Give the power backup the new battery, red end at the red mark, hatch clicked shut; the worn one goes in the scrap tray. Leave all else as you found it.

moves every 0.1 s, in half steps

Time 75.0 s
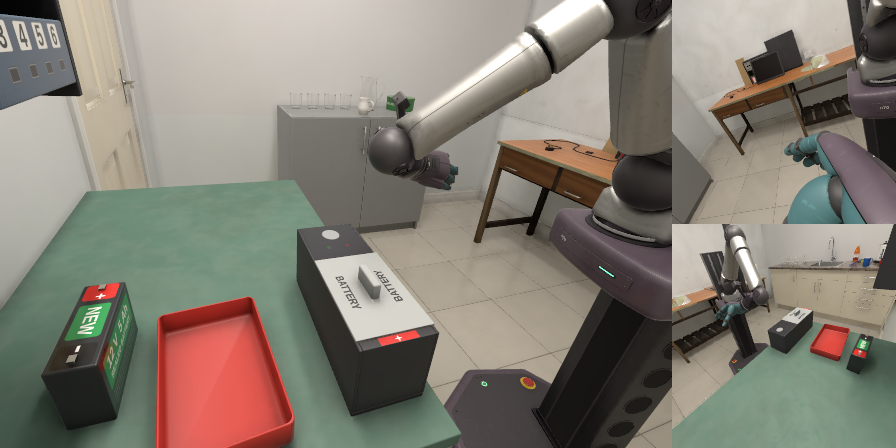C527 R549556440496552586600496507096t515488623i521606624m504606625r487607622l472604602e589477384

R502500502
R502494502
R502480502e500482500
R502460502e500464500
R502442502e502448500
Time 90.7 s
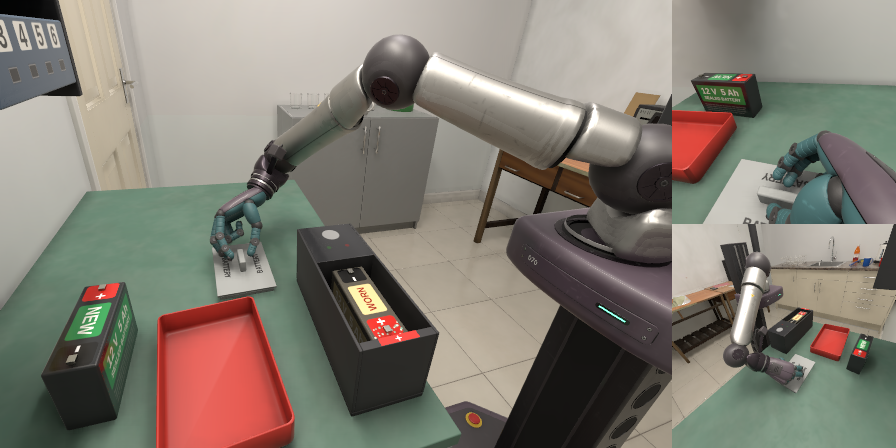C527 R456588398522574437406500467029t515524624i524568625m507569625r490542559l478541553e521503389

R504424498m500501500r500500504l500499504
R502438498r500500504l500500503
R502460498r500500502l500500502
Rt500501500m500499500r500500502
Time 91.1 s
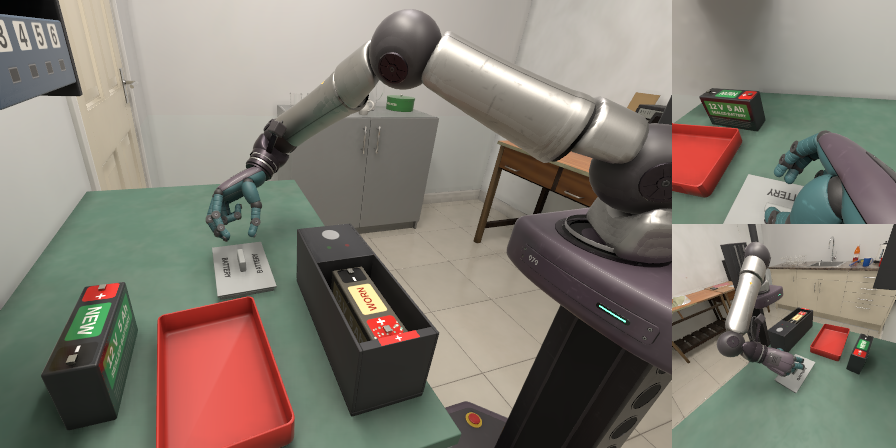C527 R456578398522574437406500467032t515523624i524570625m507571625r490541563l478540557e522496387

hold
Rr500500502l500500501
Rr500499501
Rr500499501
Rl501499501
hold
R504498498
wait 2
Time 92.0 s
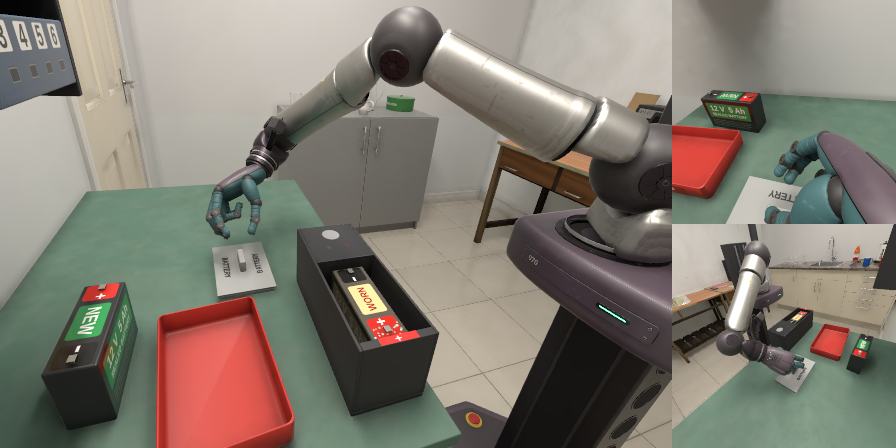C527 R457577397522574437406500467031t515524624i524570625m506570625r490540566l479539560e523496387

hold
hold
Rt500496501i499505502m500496498
Rt500485502i497517502m499483487
Rt500473501i496528501m499474467
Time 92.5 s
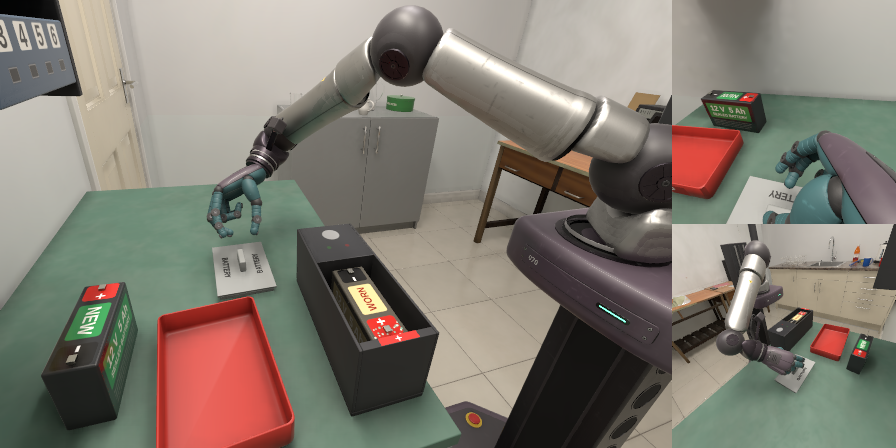C527 R457577397522574437406500467040t515515626i522581627m506559617r490540566l479539560e523496387

Rt500470498i495529497m499480461
Rt501478497i494519496m501491468
Rt500488497m501499480
Rm501499490
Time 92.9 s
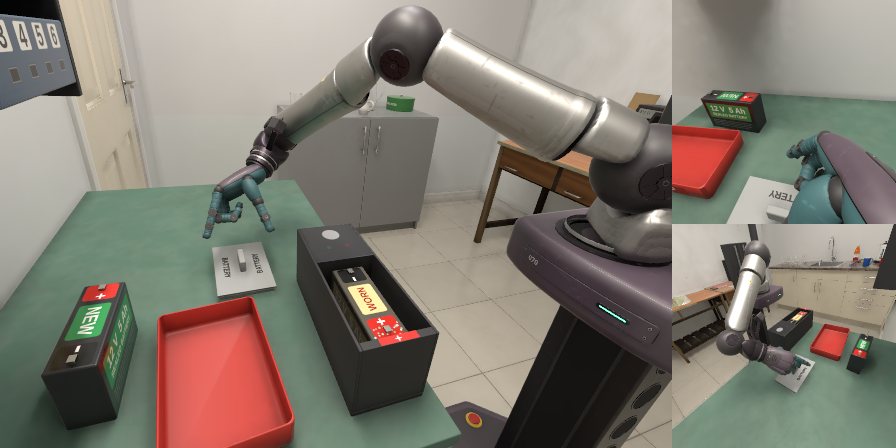C527 R457577397522574437406500467071t515489623i516605624m506544577r490540566l479539560e523496387

Rm500500495
R504494496t500510501i499494501
R519480483t500517502i500489502
R538462467i500487501
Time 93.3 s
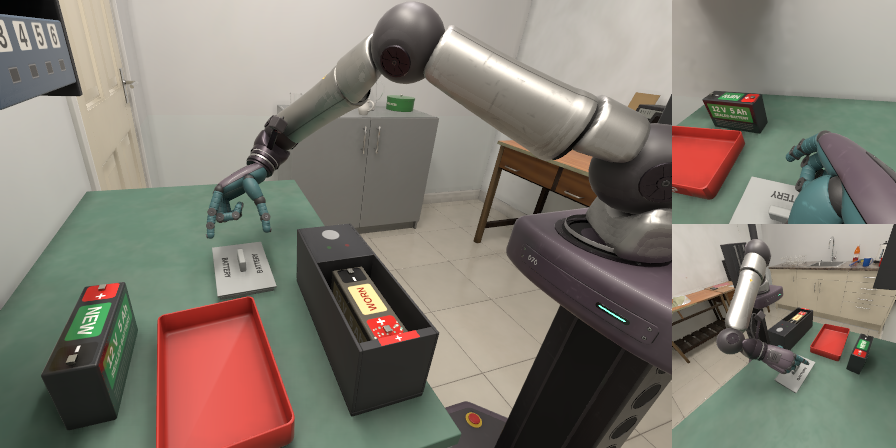C527 R458576396522574437406500467056t515500625i515597625m506544574r490540566l479539560e523495386

R565446446t500512500i500487500
R586438428t500510500i500489500e542392441
R601442413502498502500t500510500i500489500e554386434
R606448407506498502500t501512499i501488500m500500499r500500499l500500499
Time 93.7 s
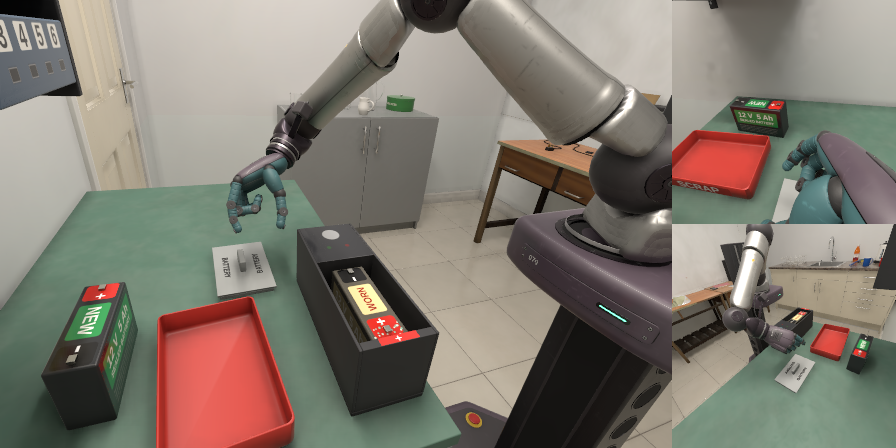C527 R471567385522575437406500467036t515512625i515582626m506544574r490540566l479539560e529479378

R610458403516498505500t500502500i500497500m501500500r500500501l500501500
R614464398529498508500t500509499i500489499m500500499r500500499
R616474398537498512500t499498500i499501500m500500501r500500501l500500501
R619482396541498513500t500498500
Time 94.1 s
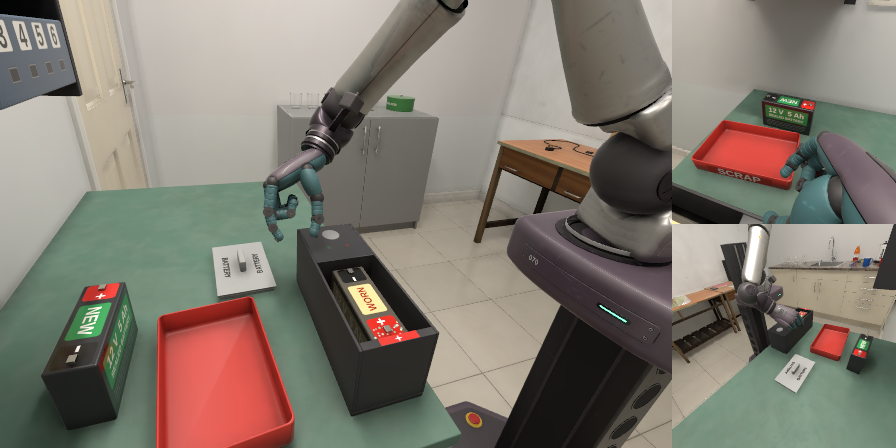C527 R489561369518585450406500467027t515518624i515575625m506544574r490540566l479539560e543460363

R620492398541500513500
R618500398541500513500
R612510405539498511500i500501500
R599520415535498510500
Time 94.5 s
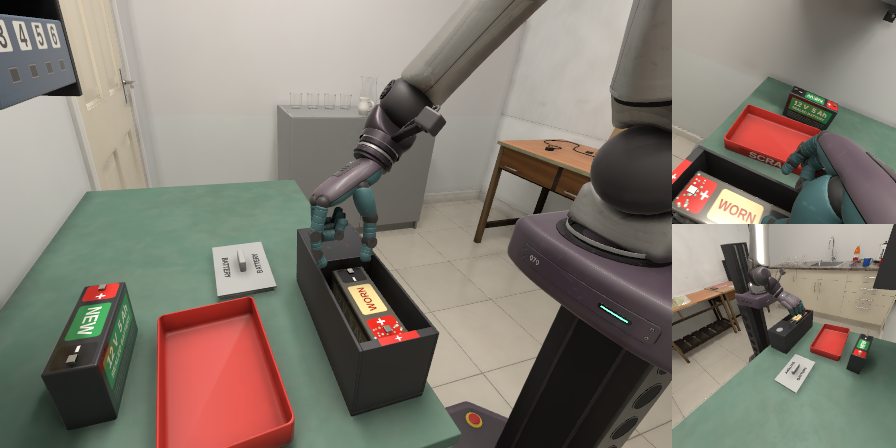C527 R505562356511594468406500467032t515515624i515579625m506544575r490540566l479539560e568445353

R572532443524498506500
R542540469
R519532489
R506520498
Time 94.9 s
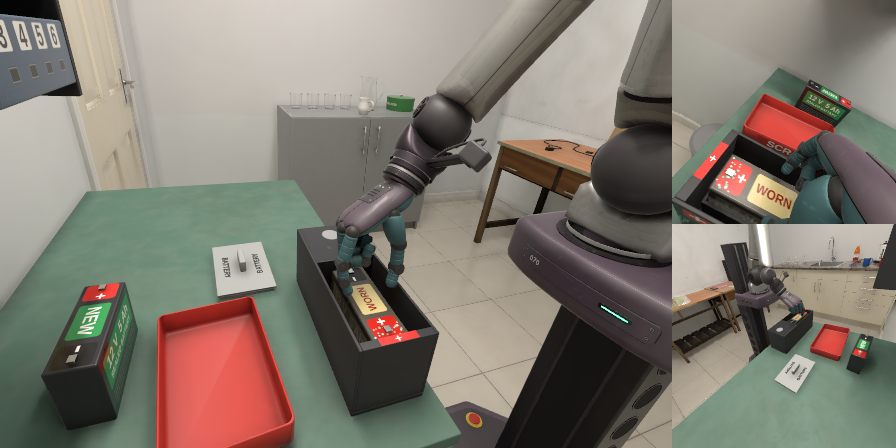C527 R514568349509597478406501466032t515514624i515579625m506544575r490540566l479539560e575443352

hold
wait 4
R500498502
hold
hold
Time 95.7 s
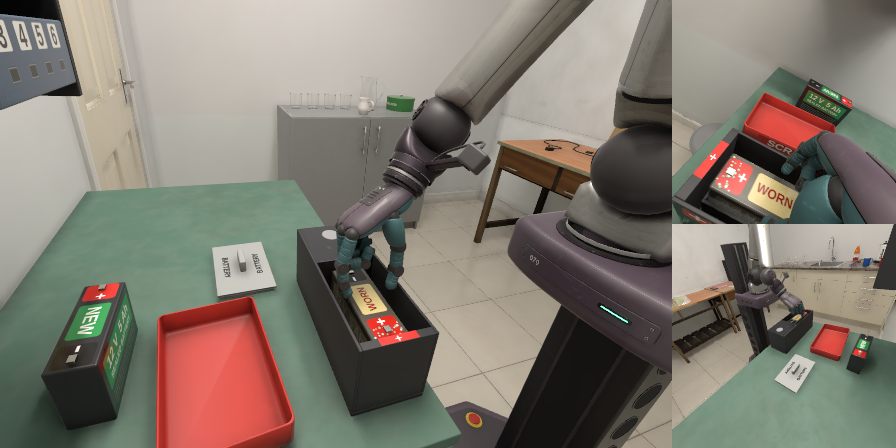C527 R514568349509597478406501466032t515514624i515579625m506544575r490540566l479539560e574443351

R498510502
R498522502498502500500
R498530502
R498532502
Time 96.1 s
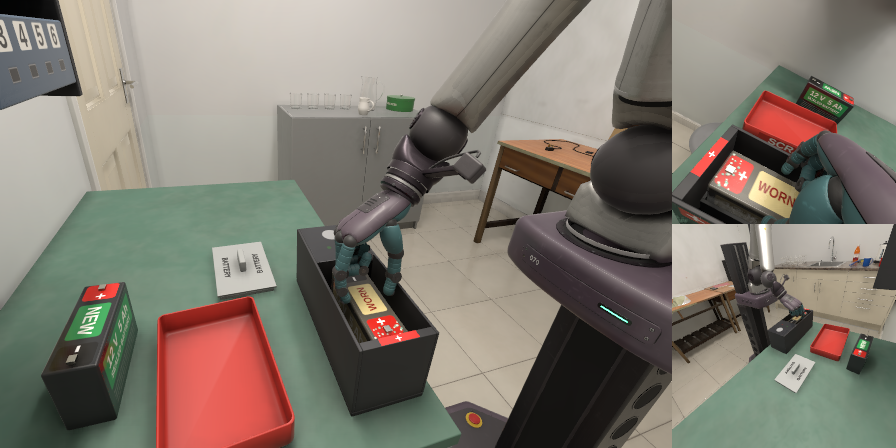C527 R513571349509597477406501466032t515514624i515579625m506544575r490540566l479539560e570445351

R500528502
R502522502
R502514502500500502500
hold
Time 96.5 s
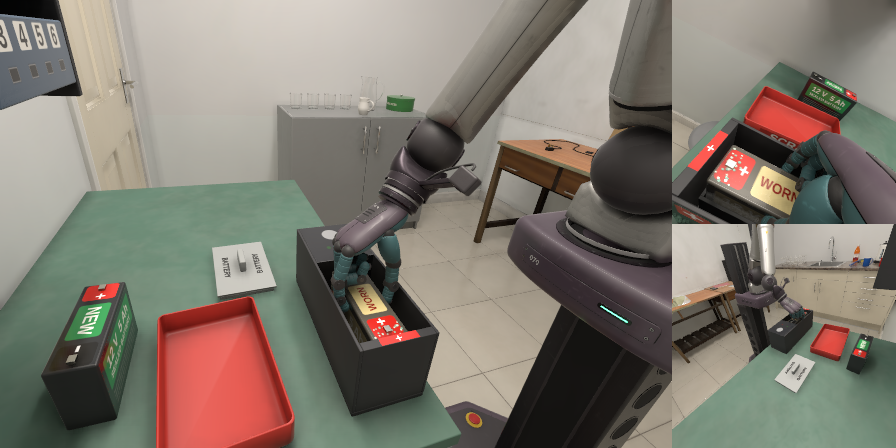C527 R513575349508597477406500467032t515514624i515579625m506544575r490540566l479539560e565447349

hold
hold
Rt499500500
hold
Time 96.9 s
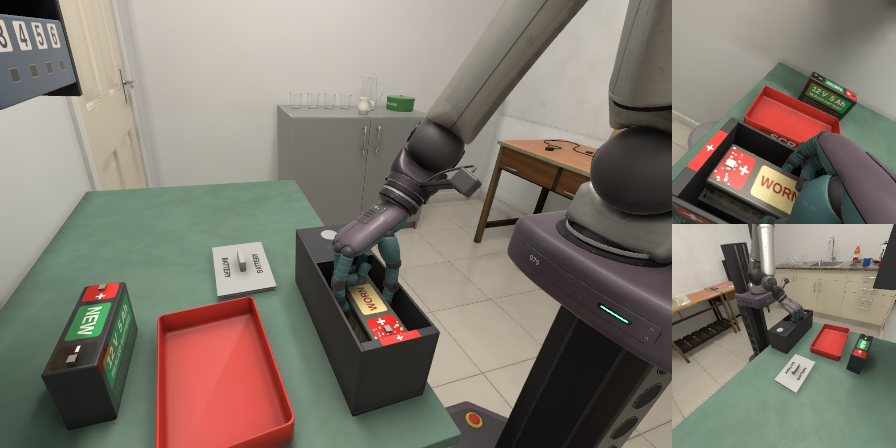C527 R513575349508597477406500467032t515515624i515579625m506544575r490540566l479539560e565447349

Ri500495500
hold
Rt500501500i500495500
Rt501517497i502485497m500500498r500500498l500500498
Rt503534491i504469491m500500497r500500497
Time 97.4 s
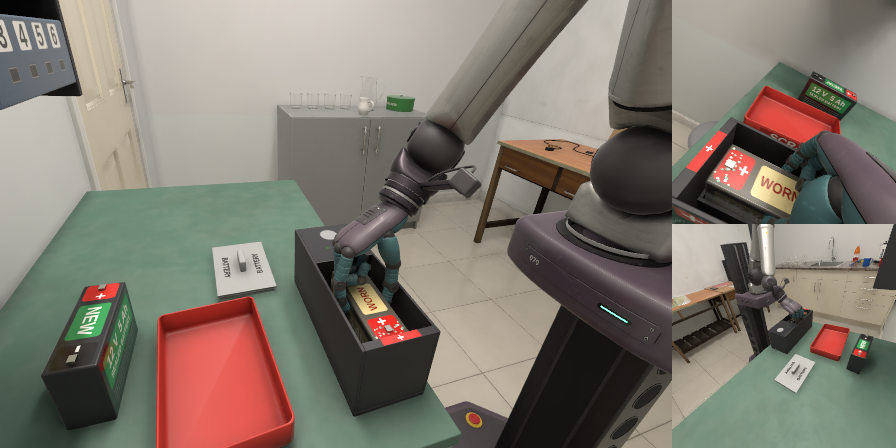C527 R513575349508597477406500467030t515515624i515576625m506544574r490540566l478539559e565447349

Rt504547483i506458483m500500497l501500497
R502486500t504545484i506458483m500500497r500500497l501501497
R502462500t504546483i506456482m500500497r500500497
R500434500t505545483m500500497r500500497l501500498
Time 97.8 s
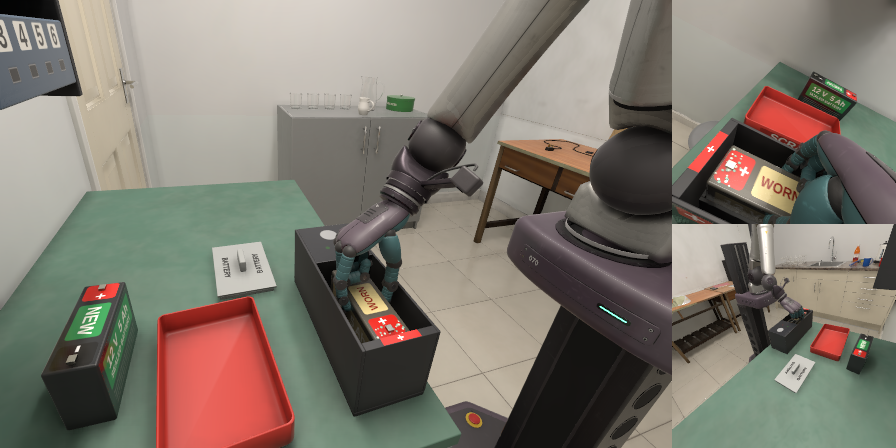C527 R513574349508597478406500467028t514517624i515576625m506544570r490540562l479540556e566447350

R500402502m500500497r500500497l500500498
R500372504
R500364504m500500497r500500497l500500498
R496372504
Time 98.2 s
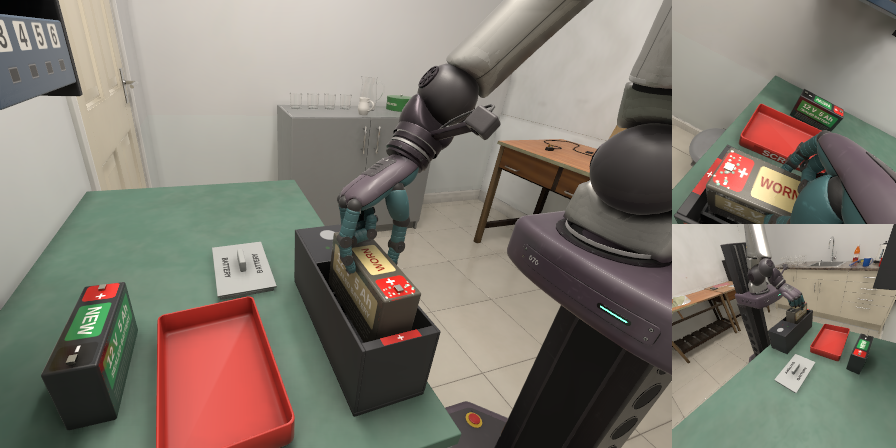C527 R514556348508597477406500467028t513518624i516576626m506544566r491540559l479540554e586440356

R494388504m500500497r500501498l500501498
R478410497
R451428487
R420452477500502500500m500501498r499501499l500501499
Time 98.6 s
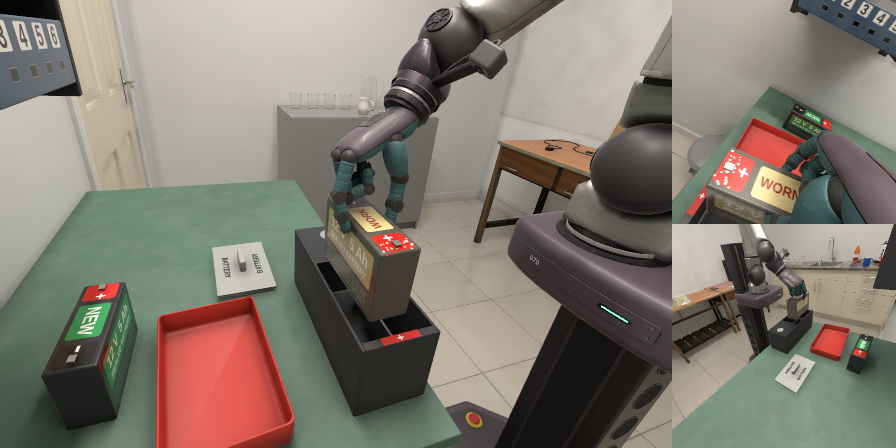C527 R509542347508597478406500467028t513517624i516576626m506544564r491541557l478541552e599439361

R394476467
R381498462498502500500
R377516460498502500500r500501499
R377530462498504502500
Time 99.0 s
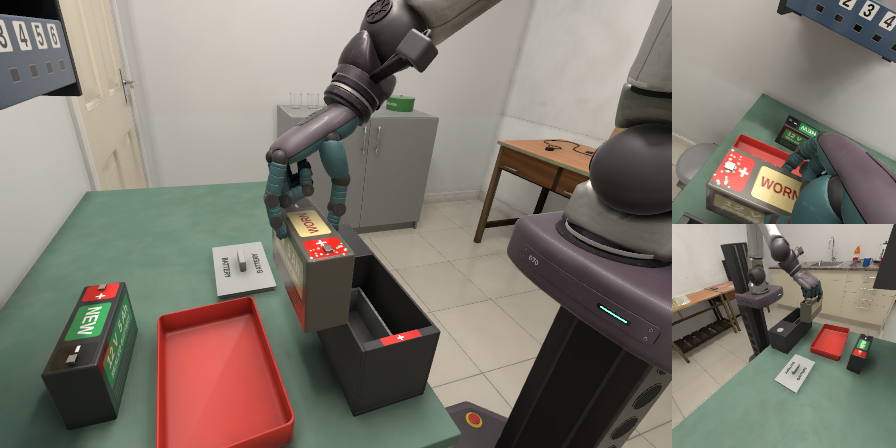C527 R490544341509597477405501468028t513518624i516576626m506545563r490542556l478542551e583441353

R383544464
R389556465
R400564468500502502500
R416564475500504502500
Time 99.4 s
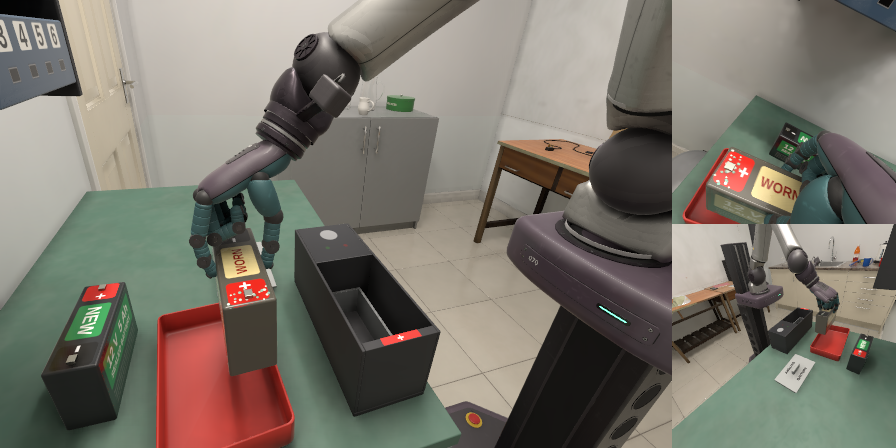C527 R472554335508597477405501469028t513518624i516576626m506545563r490542556l478542551e563449345

R439554482
R461536490
R480514497
hold
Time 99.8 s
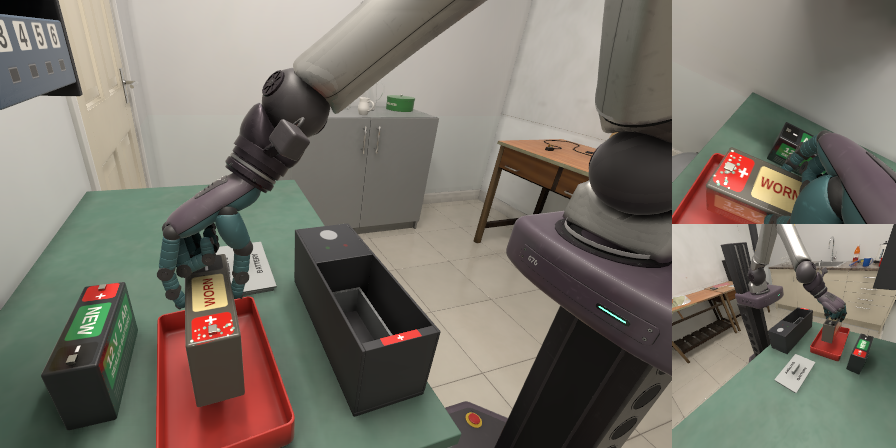C527 R465562332508597477405500470028t513518624i516576626m506545562r490542556l478542551e553455342

hold
hold
hold
hold
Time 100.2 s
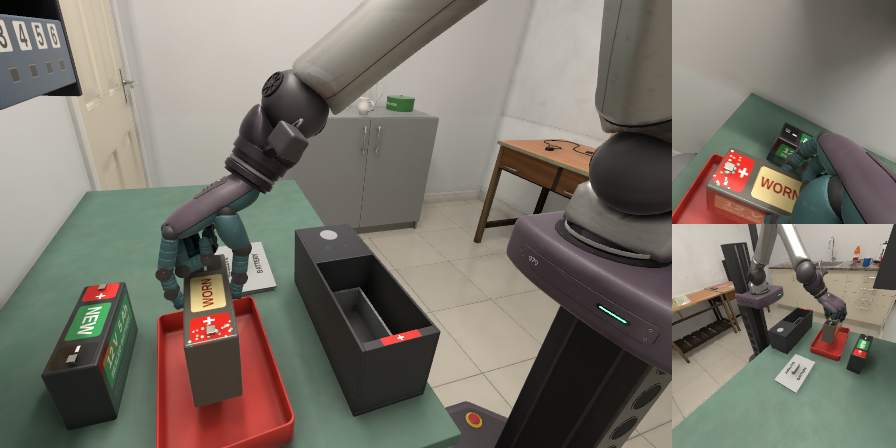C527 R465562332507597477405500470028t513518624i516576626m506545562r490542556l478542551e553455342

hold
R504488504
hold
hold
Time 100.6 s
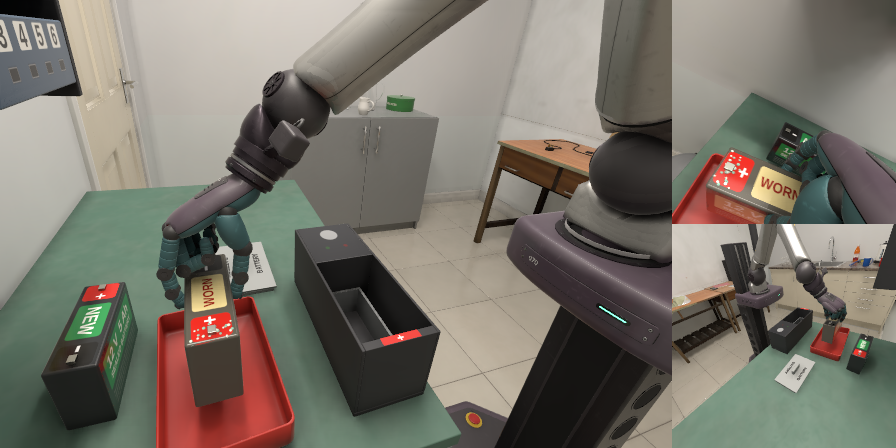C527 R465562332507597477405500470028t513518624i516576626m506545562r490542556l478542551e553455342

hold
hold
R500512502
R500538502
